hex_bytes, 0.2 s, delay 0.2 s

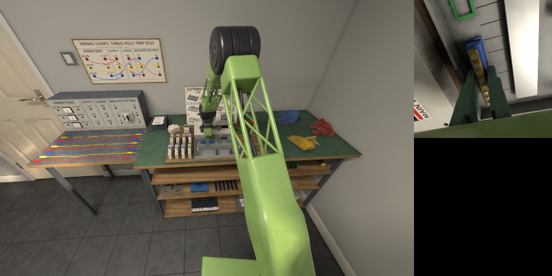R 2 671 800, 0 100 0, 7 0 -100, 15. Base. Head 3 38. Camera 694, 0 62 78, 100 0 0

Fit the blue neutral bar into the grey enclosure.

7FC7E57FB800800800FFF800800800800800
